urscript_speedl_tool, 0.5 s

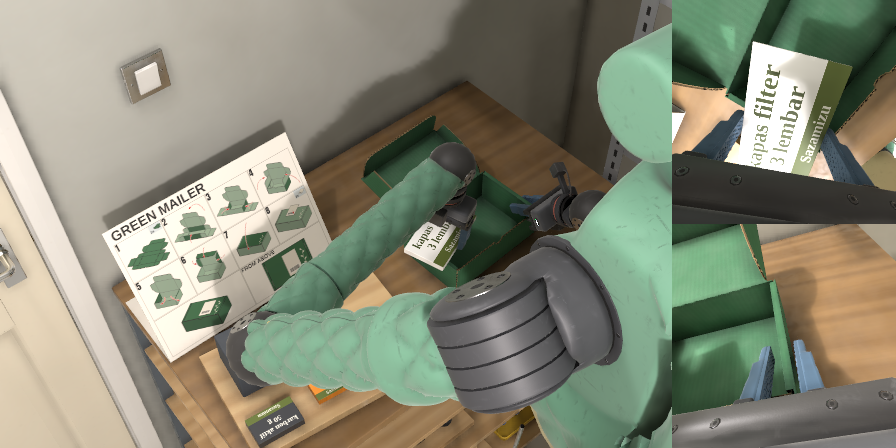R 301 1452 1297, -52 56 64, 78 0 63, 24. L 117 1395 1180, -8 99 8, 85 11 -52, 87. Base. Camera 1515, -5 75 66, 100 7 0

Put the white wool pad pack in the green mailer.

speedl(in_tool([0.000, 0.000, 0.000, 0.00, 0.00, 0.00]), a=5) # right
rq_move(198) # right
speedl(in_tool([0.168, 0.038, 0.046, -0.14, -0.04, 0.58]), a=5) # left
rq_move(65) # left
set_base([0.000, 0.000, 0.000])
